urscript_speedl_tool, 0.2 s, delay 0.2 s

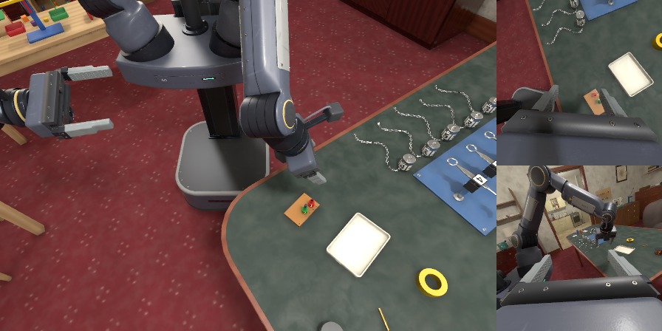R -292 341 394, 98 7 20, 19 20 -96, 110. L 110 513 348, 46 87 19, 14 14 -98, 80. Camera 660, -6 83 56, 100 7 0

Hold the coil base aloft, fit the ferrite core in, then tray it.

speedl(in_tool([0.000, 0.000, 0.000, 0.00, 0.00, 0.00]), a=5) # right
rq_move(0) # right
speedl(in_tool([-0.109, 0.076, 0.021, 0.44, 0.26, -0.83]), a=5) # left
rq_move(70) # left
